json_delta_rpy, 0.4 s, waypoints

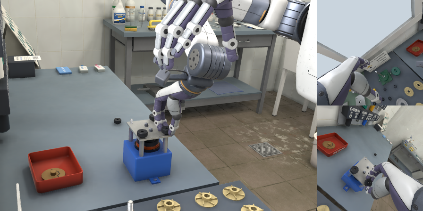R 482 -144 137, 0 0 -100, 18 -98 0, 16, tips 13 31 124, 24 62 125, 7 62 124, -10 41 57, -21 41 51. L 572 116 391, 0 0 -100, -100 0 0, 96, tips 15 12 123, 21 -106 124, 4 -106 125, -13 -107 122, -28 -104 102. Base. Camera 819 528 505, -39 -84 -38, -92 39 6

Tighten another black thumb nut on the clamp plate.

{"right": {"position": {"x": 3.4, "y": -1.2, "z": 0.3}, "rotation": {"roll": -0.1, "pitch": -0.1, "yaw": -48.2}, "grip": 0.01, "thumb": {"thumb_x": 6.0, "thumb_y": 21.9, "thumb_z": -6.9}, "index": {"index_x": -2.0, "index_y": -10.5, "index_z": -3.3}, "middle": {"middle_x": -0.5, "middle_y": -9.1, "middle_z": -4.0}, "ring": {"ring_x": -1.0, "ring_y": 0.9, "ring_z": -0.7}, "little": {"little_x": 0.3, "little_y": 0.1, "little_z": -0.2}}, "left": {"position": {"x": 0.6, "y": -0.1, "z": 0.0}}, "base": {"forward": 0.0, "left": -0.1, "turn_left": 0.0}}
